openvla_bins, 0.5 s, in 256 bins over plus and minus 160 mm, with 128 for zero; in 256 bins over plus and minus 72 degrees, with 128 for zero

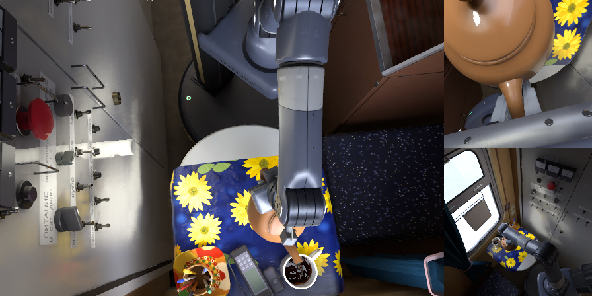R 102 76 879, -12 -8 99, -92 39 -8, 17. Camera 1079, -3 -22 -98

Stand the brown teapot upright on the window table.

128 128 128 128 128 128 1
